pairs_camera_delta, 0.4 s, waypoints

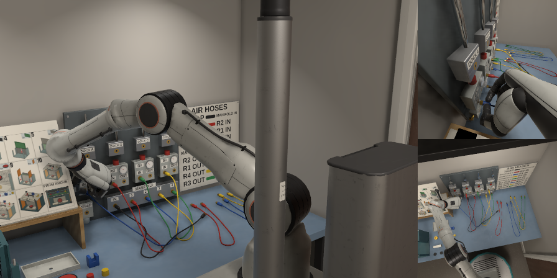R -431 197 1507, -38 73 56, 84 2 54, 0, tips 24 52 154, 26 78 157, 9 64 89, -14 61 80, -31 60 72. Base. Camera 689, -1 -97 -25

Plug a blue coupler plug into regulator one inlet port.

position x=-3 y=-4 z=+1 rotation rx=+0.0 ry=+0.1 rz=+0.1 grip=+1 thumb thumb_x=+4 thumb_y=+18 thumb_z=-9 index index_x=+4 index_y=-19 index_z=-11 middle middle_x=+0 middle_y=-1 middle_z=+0 ring ring_x=-1 ring_y=+0 ring_z=+0 little little_x=+0 little_y=+0 little_z=+0 | base forward=+0 left=+0 turn_left=+0.0
